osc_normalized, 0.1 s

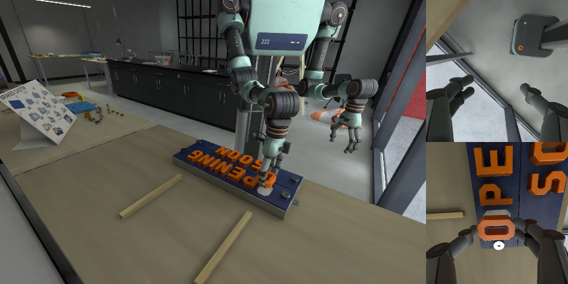R 577 -166 101, -1 1 -100, -73 68 1, 58, tips 0 -39 145, 12 35 146, -12 36 147. L 394 224 105, 0 0 -100, -100 -5 0, 79, tips 0 49 145, 12 -48 147, -12 -47 146. Base. Camera 1051 -404 479, -88 11 -46, 11 99 3

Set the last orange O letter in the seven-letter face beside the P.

[0.004, -0.003, -0.004, 0.000, 0.000, 0.000, 0.32, 0.000, 0.000, 0.000, 0.000, 0.000, 0.000, 0.000, 0.000, 0.000, 0.001, -0.003, 0.001, 0.000, 0.000, 0.000, -0.26, 0.000, 0.000, 0.000, 0.000, 0.000, 0.000, 0.000, 0.000, 0.000, 0.000, 0.000, 0.000]
